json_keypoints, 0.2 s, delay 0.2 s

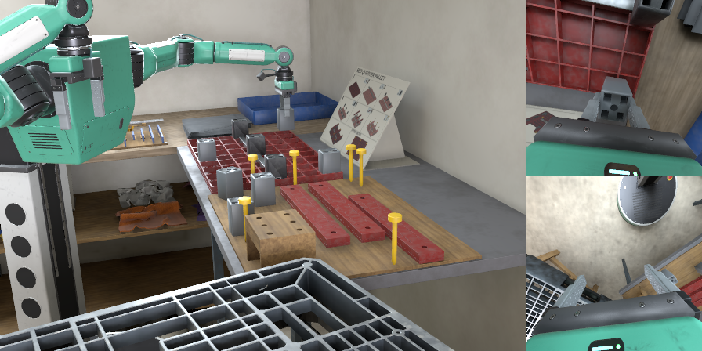R 326 -382 339, 0 0 -100, 0 100 0, 110. L 412 797 106, 0 -1 -100, -49 87 -1, 47. Base. Camera 1025 -1434 576, -29 91 -29, 96 29 -4
{"right": {"points": [325.8, -381.2, 458.7, 325.7, -446.7, 339.0, 325.8, -316.7, 338.4]}, "left": {"points": [411.9, 797.8, 225.6, 395.5, 826.0, 105.3, 428.6, 767.7, 105.9]}, "base": [0.0, 0.0, 0.000]}

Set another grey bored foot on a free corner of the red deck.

{"right": {"points": [326.9, -383.5, 457.7, 326.7, -448.7, 337.8, 326.8, -318.7, 337.6]}, "left": {"points": [412.8, 796.0, 227.0, 398.8, 820.2, 106.8, 427.0, 770.4, 107.2]}, "base": [-18.3, 30.4, 0.000]}
